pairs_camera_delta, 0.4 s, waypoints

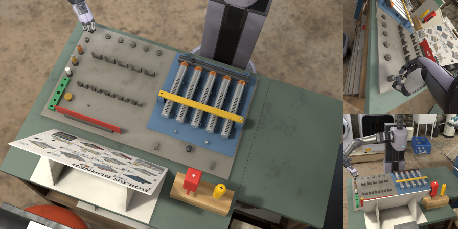R -307 -330 1542, -3 39 92, 43 83 -34, 2, tips 15 29 90, 15 50 91, 5 37 62, -8 34 55. Base. Camera 1344, 3 -39 -92

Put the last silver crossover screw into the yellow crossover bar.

position x=-2 y=+7 z=+19 rotation rx=-0.1 ry=-0.1 rz=-0.1 grip=+1 thumb thumb_x=+0 thumb_y=+0 thumb_z=+0 index index_x=+0 index_y=+0 index_z=+0 middle middle_x=+0 middle_y=+0 middle_z=+0 ring ring_x=+0 ring_y=+0 ring_z=+0
